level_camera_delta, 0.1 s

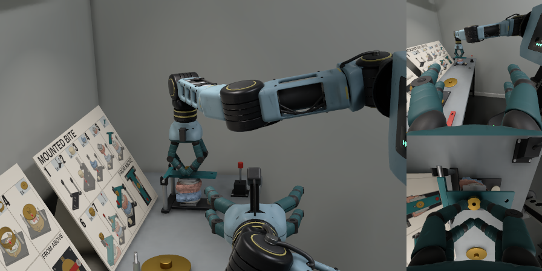R -60 565 1506, -1 100 0, 99 1 -16, 17, tips 18 -17 130, 19 17 130, -19 6 127, -19 -6 127. L 64 380 854, 6 7 100, 100 0 -6, 112, tips 19 66 131, 19 -66 131, -19 -66 131, -19 66 131. Base. Camera 679, -1 30 95, 100 3 0

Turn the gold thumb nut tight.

R490502504499567500485t500512496i500481492m500492496r500508496 L500500500
